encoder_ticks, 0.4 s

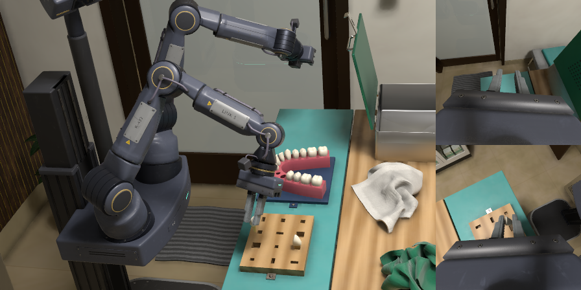R joints 122 -60 112 89 3 74 -69, 451 -200 127, -20 -50 -84, -93 37 0, 16. L joints -20 24 -41 89 120 -53 91, 504 513 237, 17 74 -64, 97 -23 0, 27. Torso joints 449. Base. Camera 817 -1501 1195, -27 81 -52, 96 24 -12
3441,1369,3328,3063,2082,2895,1265,16,1820,2321,1576,3057,3410,1448,3082,27,449,0,0,2048

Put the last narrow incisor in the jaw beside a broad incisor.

3460,1353,3327,2987,2192,3007,1406,13,1820,2320,1576,3057,3410,1448,3082,27,449,0,0,2048
